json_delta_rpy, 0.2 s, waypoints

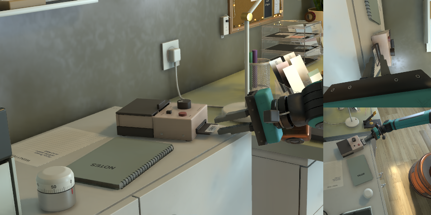R 808 -465 25, 95 15 -26, 26 4 96, 16. Camera 343 572 404, 49 -82 -28, -87 -50 -5

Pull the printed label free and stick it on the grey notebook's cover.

{"arm": {"position": {"x": 6.7, "y": 1.2, "z": -1.8}}}
